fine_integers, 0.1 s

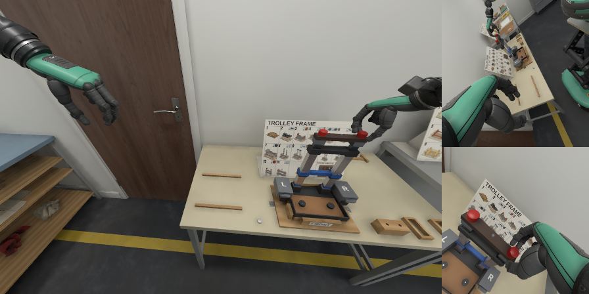R 546 -407 1121, 0 1 -100, 99 17 0, 31, tips 15 23 124, 24 70 125, 6 70 125, -10 40 66, -21 39 60. L 408 334 1212, 0 0 -100, -17 99 0, 38, tips 15 -20 125, 24 -73 125, 7 -74 126, -10 -40 66, -21 -39 60. Base. Head 5 35. Camera 115 7 1377, 78 7 -62, 9 -100 -1
54618,-40700,112116,-20250,-23938,-41,3111,1539,2350,12442,2381,6952,12531,631,6969,12511,-978,4042,6592,-2135,3879,5957,40768,33427,121181,-2659,31276,-32,3834,1539,-2011,12458,2367,-7334,12538,669,-7357,12559,-997,-4000,6574,-2104,-3928,5972,0,0,0,886,6035

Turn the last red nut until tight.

54728,-40760,112132,-18177,-25590,-103,3154,1563,2321,12443,2381,6945,12533,632,6955,12508,-986,4102,6568,-2115,3880,5970,40806,33479,121111,-2660,31287,-28,3831,1549,-1954,12459,2370,-7336,12536,668,-7362,12556,-1006,-4027,6504,-2076,-3931,5984,-8,-4,1,884,6035
